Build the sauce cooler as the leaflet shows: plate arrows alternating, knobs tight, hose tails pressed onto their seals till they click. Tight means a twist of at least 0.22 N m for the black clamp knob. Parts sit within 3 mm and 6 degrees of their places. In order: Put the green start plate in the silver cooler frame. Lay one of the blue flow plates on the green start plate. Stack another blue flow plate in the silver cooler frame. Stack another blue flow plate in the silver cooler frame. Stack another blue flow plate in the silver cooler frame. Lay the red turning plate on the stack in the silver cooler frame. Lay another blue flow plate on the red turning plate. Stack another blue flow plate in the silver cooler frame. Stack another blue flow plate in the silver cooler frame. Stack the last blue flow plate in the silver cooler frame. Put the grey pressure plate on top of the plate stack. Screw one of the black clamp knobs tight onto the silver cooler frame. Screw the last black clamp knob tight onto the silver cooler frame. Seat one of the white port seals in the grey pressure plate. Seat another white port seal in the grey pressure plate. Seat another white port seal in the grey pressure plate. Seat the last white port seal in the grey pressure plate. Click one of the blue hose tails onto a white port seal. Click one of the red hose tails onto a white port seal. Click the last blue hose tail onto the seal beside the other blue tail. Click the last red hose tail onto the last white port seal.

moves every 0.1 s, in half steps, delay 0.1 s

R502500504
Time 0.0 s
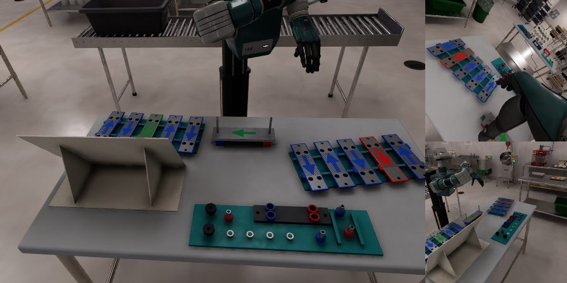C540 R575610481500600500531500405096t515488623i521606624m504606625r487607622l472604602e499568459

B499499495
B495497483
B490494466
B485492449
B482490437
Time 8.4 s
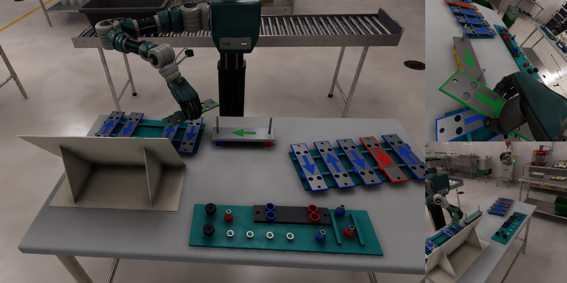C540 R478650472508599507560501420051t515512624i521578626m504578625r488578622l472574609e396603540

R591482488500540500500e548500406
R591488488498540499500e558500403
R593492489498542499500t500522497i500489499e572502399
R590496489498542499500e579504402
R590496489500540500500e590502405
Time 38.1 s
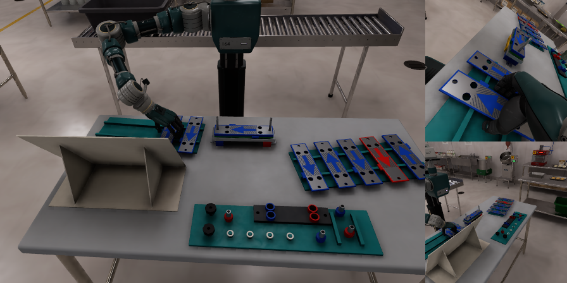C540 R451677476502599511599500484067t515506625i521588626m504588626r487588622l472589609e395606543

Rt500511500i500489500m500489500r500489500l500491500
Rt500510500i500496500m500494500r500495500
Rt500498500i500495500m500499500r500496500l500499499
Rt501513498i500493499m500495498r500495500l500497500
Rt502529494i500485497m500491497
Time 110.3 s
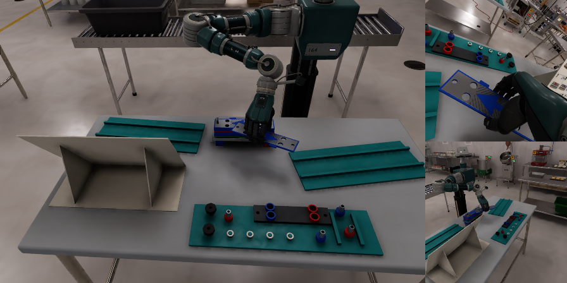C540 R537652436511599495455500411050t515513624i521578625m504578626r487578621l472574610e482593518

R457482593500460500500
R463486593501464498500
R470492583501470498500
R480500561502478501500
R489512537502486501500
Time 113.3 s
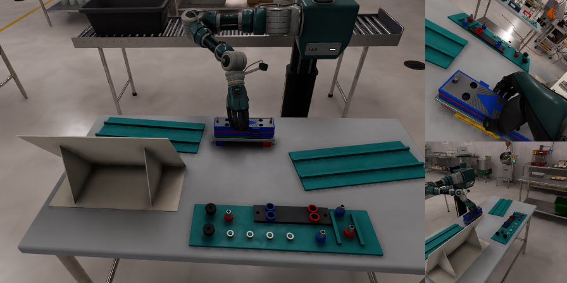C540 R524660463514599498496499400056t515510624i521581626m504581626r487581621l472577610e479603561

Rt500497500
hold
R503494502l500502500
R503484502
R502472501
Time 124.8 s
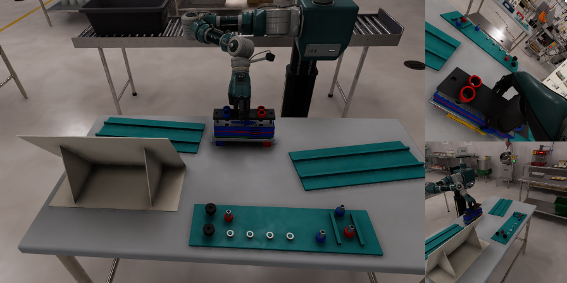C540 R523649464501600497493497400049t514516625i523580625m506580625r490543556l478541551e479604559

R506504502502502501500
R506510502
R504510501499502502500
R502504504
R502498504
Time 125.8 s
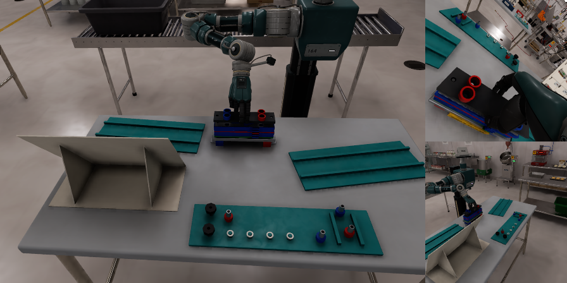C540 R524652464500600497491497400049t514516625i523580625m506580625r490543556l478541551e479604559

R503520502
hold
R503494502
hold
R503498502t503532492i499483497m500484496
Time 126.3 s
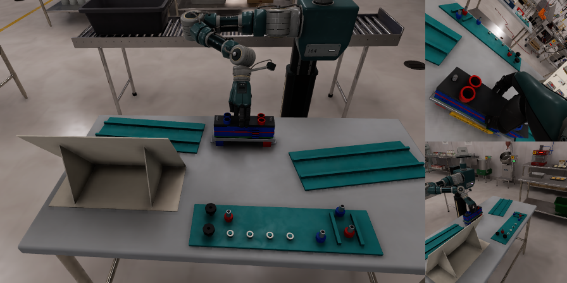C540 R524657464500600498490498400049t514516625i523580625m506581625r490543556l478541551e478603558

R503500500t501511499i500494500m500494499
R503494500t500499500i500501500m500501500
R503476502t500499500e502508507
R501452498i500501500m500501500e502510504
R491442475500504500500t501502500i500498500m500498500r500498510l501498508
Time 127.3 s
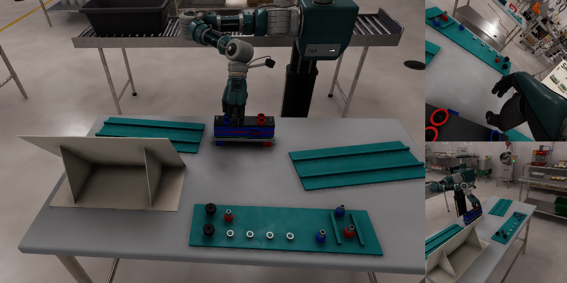C540 R517645445500600499482499402041t516521624i523577625m506577625r490540565l479539559e477599544

R462520394499514502500e514474414
R460524395499514502500e520474414
R459524394499514502500
R459526394500516500500
R460526395500516500500
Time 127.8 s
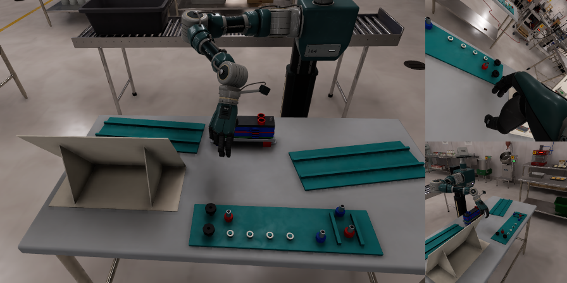C540 R506651417500600499470500405046t515516624i523577625m506578625r490540566l479539559e482592520

R460526395499516502500
R460524395499514502500e553506404
R460524395500514500500
R463526405499514502500
R471530421499512502500
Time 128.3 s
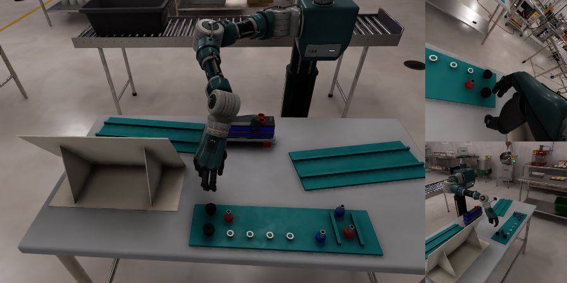C540 R495657389501600501457501410046t515516624i523577625m506578625r490540566l479539559e494592495

R480536451
R490538480497504500500
R497528498
hold
hold
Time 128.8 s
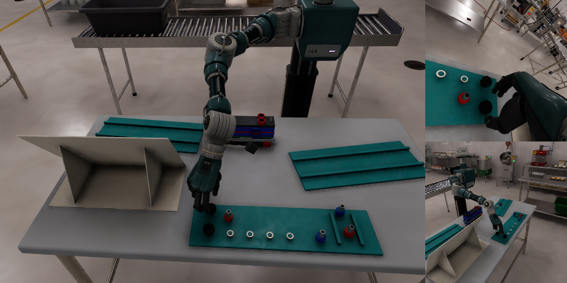C540 R492665379502600500453501412046t515516624i523577625m506578625r490540566l479539559e504599484

hold
hold
hold
R502498504
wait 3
R503518505
R503538505502498501500
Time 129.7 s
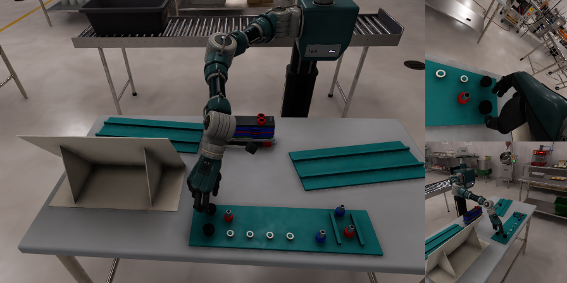C540 R492665379501600499453500412046t515516624i523577625m506578625r490540566l479539559e504600484

R503544505
R503532502e512516491
R505516504
hold
hold
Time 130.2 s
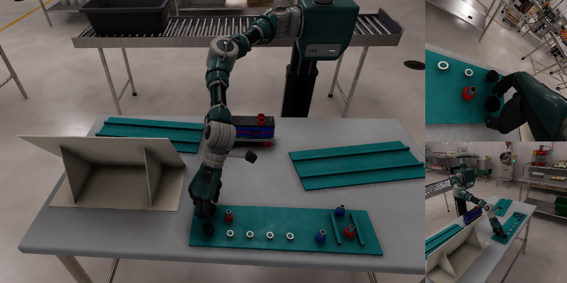C540 R492673380501600500454501411046t515516624i523577625m506578625r490540566l479539559e505603483

Rt500503500i500497500m500498500
Rt500508500i500492500m500492500
Rt500512500i500488500m500489500
Rt500510500i500488500m500488500
Rt500509500i500494500m500490500
Rt500502499i500498499m500500499r500500499
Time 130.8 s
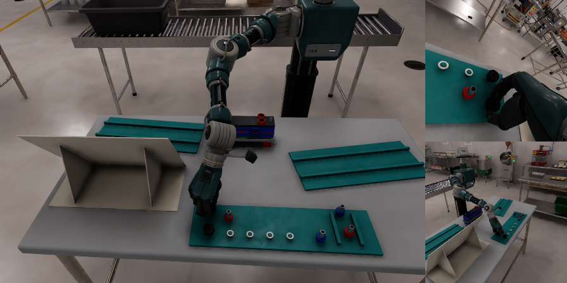C540 R492673380501600500454501411028t515525624i524568626m506568625r490540566l479539559e505603483

Rt501510497i499495498m500498498r500500497l500500498
Rt502516495i499492497m500495497
Rt502515496r500500497l501500497
Rt502516496i498489497m500492497r500500497
Rr500500497l501501498
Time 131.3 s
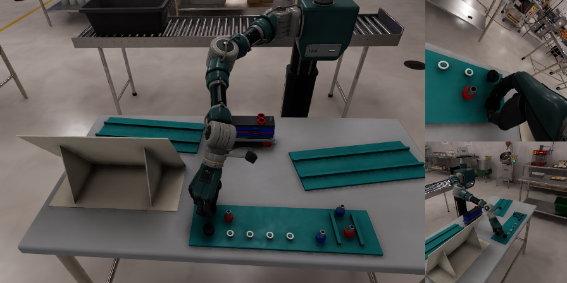C540 R492673380501600500454501411025t515527624i524568625m506567625r490540563l479539557e505603483

Rr500500497l500500498
R503494502m500493498r500500497l500500498
R503484505
R505472507499496502500r500501497l500501498
R510470516499486502500
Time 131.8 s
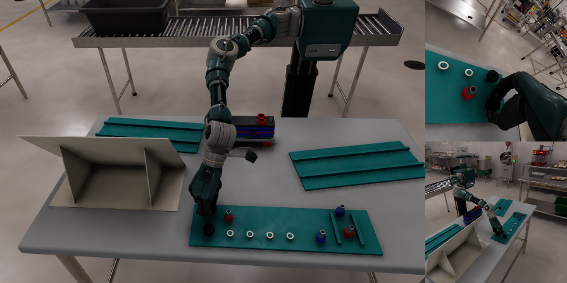C540 R492672380501600500454501411025t515526624i524567625m506566625r490540559l479540554e505603483

R519474525500476500500
R522480533501468498500r499501499l500501499
R526482535501464498500
R528482539500462500500
R529484541500460500500t502517495r500502499
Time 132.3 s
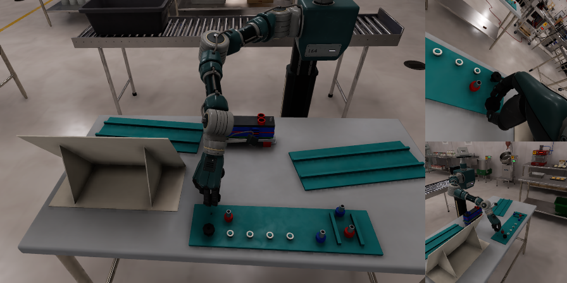C540 R496667386500600500474500403025t515526624i524567625m506566625r490542557l478541552e498600491

R529484541501460498500t503519495i499488497m500492497
R528486539501460498500
R528484539501460498500e481498528
R528484539501460498500
R529482538500460500500
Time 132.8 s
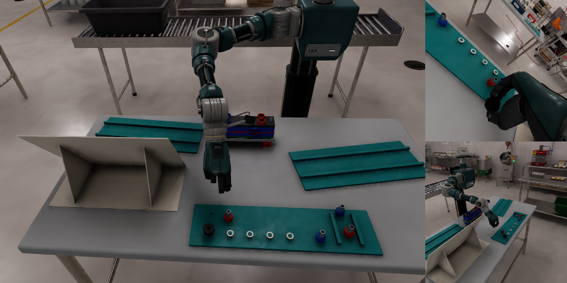C540 R502663396500600500509500400025t515527624i525567625m506566625r490543556l478542551e491599500

R528486539500460500500
R529484538500460500500
R528486539501460498500
R528486539501460498500
R527484537501464498500
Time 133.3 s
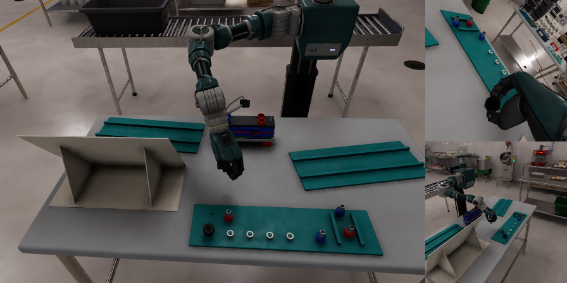C540 R509659405499600500543500410025t515527624i525567625m506566625r490543556l478542551e487600506

R517488524500476500500
hold
R503500502
hold
R503498502
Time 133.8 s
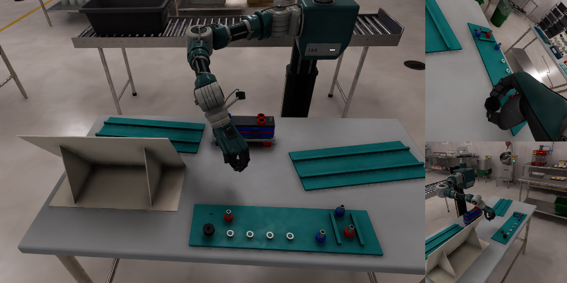C540 R512658410500600500559500419025t515527624i525567625m506566625r490543556l478542551e486601508

hold
R510494510500492500500
R519490525500476500500
R526486535500466500500
R526484538500462500500
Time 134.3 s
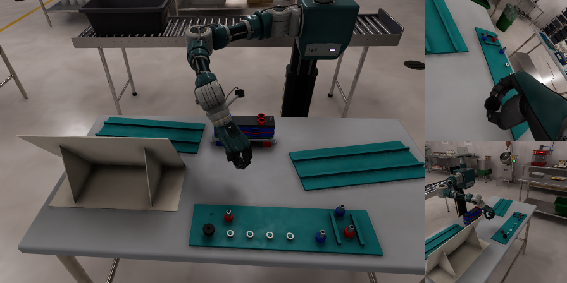C540 R514657413499600500567500426025t515527624i525567625m506566625r490543556l478542551e486601509

R528482539500460500500e498496503
R528484539500460500500e498496503
R529484538500460500500e499496502
R529484538501460498500t504519495
R527482537501460498500
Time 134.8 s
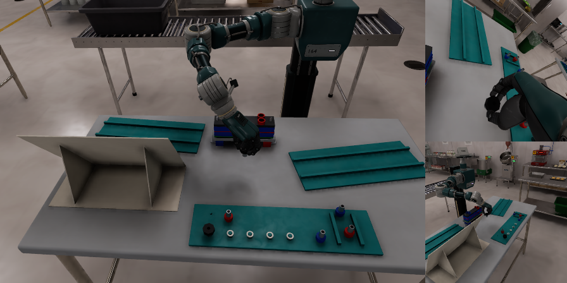C540 R521653422499600499589500454025t515527624i525567625m506566625r490543556l478542551e485600511

R528486539503460500500
R528486539502460501500
R528484539500462500500
R526484538500462500500
R528486539500460500500
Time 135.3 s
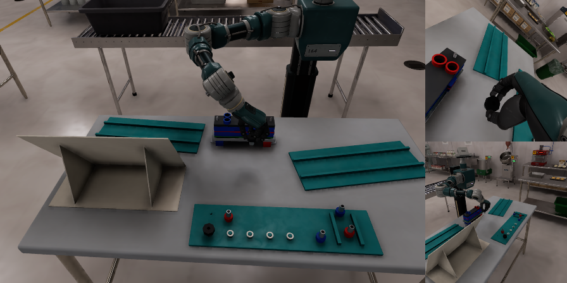C540 R527649432499600499599501487025t517527624i525567626m506565625r490543556l478542551e485600511

R529484538501460498500
R529484538501460498500e502494491
R526484538500462500500e507490491
R526486538500462500500
R528488539500460500500
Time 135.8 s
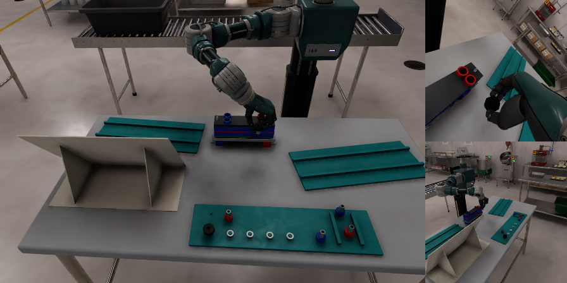C540 R534646441500600498597501523025t517527624i525567626m506565625r490543556l478542551e485599509

R529490538500460500500t502519494m500494498
R529492538502460501500
R527492537502462501500
R526492538500462500500
R526494538501460498500
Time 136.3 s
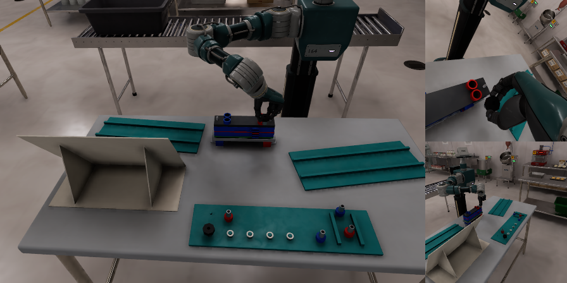C540 R541644451500600498584501555025t516527624i525567626m507566625r490543556l478542551e487599507

R528496539501460498500e507496488
R529498538500462500500e506492489
R524498534500466500500
R521498529500470500500
R516502522500478500500
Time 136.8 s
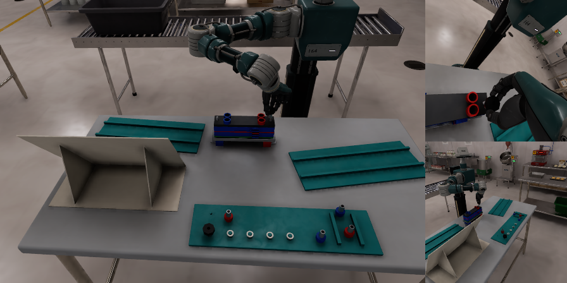C540 R547643460501600498561501579025t516527624i525567626m507566625r490543556l478542551e488598504

R513506515502484501500
R508508509
hold
hold
hold
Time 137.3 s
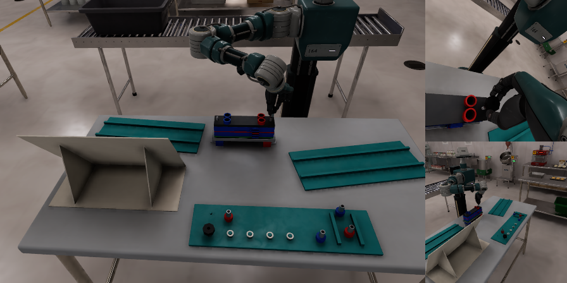C540 R549645462501600499553501585025t516527624i525567626m507566625r490543556l478542551e489598502

R500502500500500497500
R498506499
R500508500
R503508500
R504510501500498500500
R502512501
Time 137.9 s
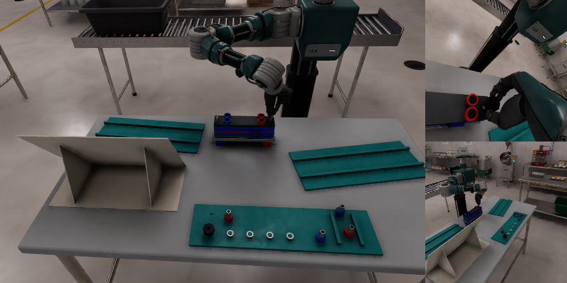C540 R548646462502600498553500585025t516527624i525567626m507566625r490543556l478542551e489599503

R500512503
R502508504500508500500
R503504502499548502500
R500502503499590502500
R500502503499612502500e457498593
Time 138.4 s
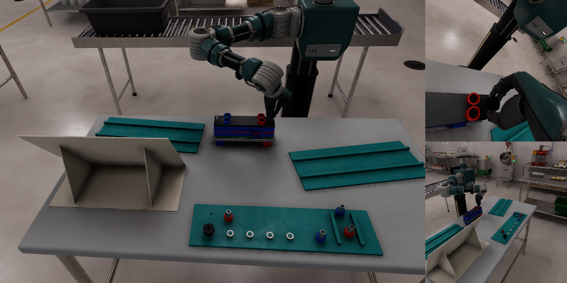C540 R548649461502600498562500578024t516527624i525567626m507566625r490543556l478542551e488600505

R502502504500618500500
R502502504500618500500
R502502504498612499500
R502500504498572499500
R503500502498530499500
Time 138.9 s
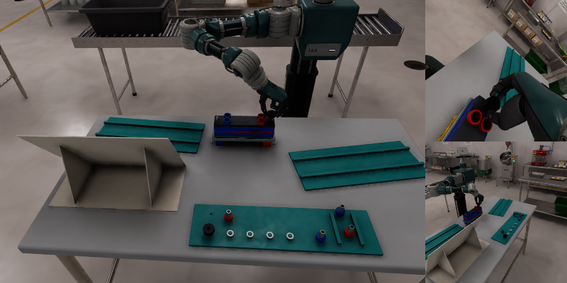C540 R548649461499600498599500490024t514527624i525567626m507566625r490543556l478542551e479600529

Rt506518495i497487496m500492497
hold
Rt504514496i498490497m500495498
R505500504502500501500t501505499i500497500m500498500
R503500500504500501500t499500500i501501500m500501500
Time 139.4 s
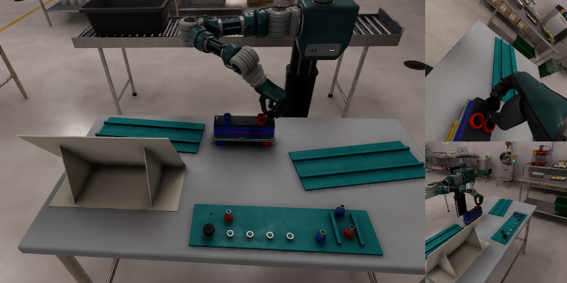C540 R548649461500600498597500477025t515527624i524567625m507566625r490543556l478542551e478600532

R498500480t500499500i500502500m500502500
R497500462t500499500i500502500m500503500
R519498476t500498500i500502500m500503500
R543498511t500495500i500506500m500506500r500499501l500499501
R537498547t500493500i499507500m500507500r500500503l500499504
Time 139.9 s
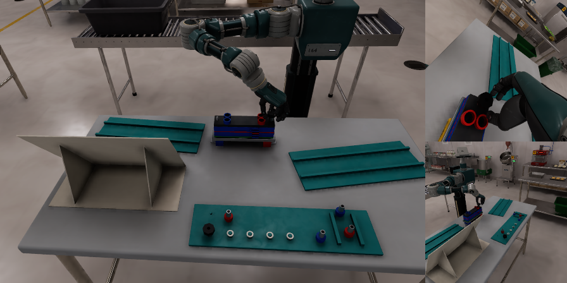C540 R548649456500600500597500477030t514524624i525570626m507569625r490543556l478542551e480600526

R514498567t503497500r500499504l500499503
R482498562t511502501r500497505l501498503
R458496533t510507500r500498506l501498503
R450500486t503503500l501499503
R463502453t499501500
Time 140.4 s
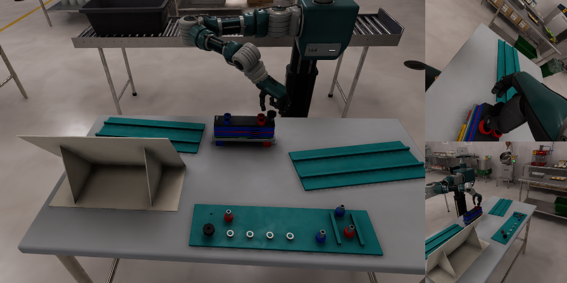C540 R548648468499600499597500477045t516516624i524577626m507576625r490540562l479539556e478600537

R494502437r500500502l500500502
R519502444m498492499
R544502476i498495499
R556498516m499500500
R542496551i500499500m500501500
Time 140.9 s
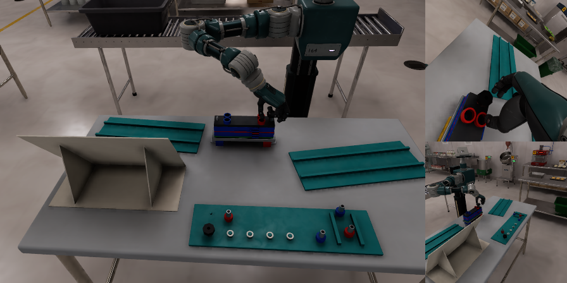C540 R548649456500600500597500477044t515517624i524577626m506575625r490540566l478538559e480601527

R513496564
R483498558t507508500
R458498531t506509500
R450500486t502502500
R462502455t500499500
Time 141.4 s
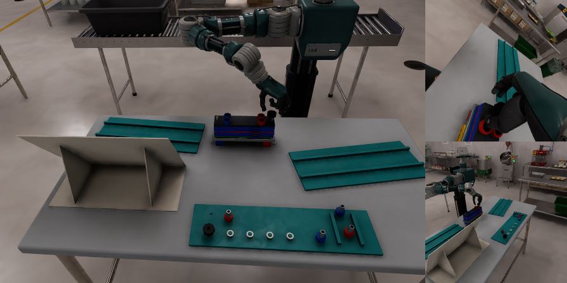C540 R548649467499600499597500477043t515518624i524576626m506576625r490540566l478538559e478601536

R493502438t499499500
R520502445m499492499
R545500475
R556498513m500499500
R540498549
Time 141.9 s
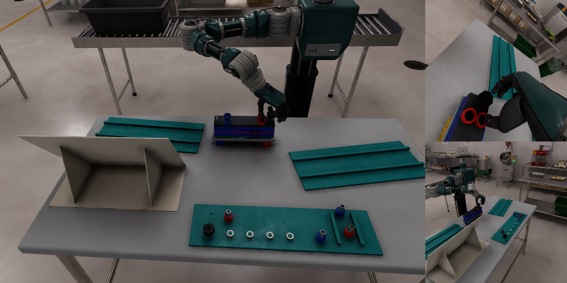C540 R548649456500600500597500477044t515517624i524576626m506576625r490540566l478538559e480602527

R512498565m500501500
R481498559t508507500
R458498531t507508500
R451500487t501502500
R463500453
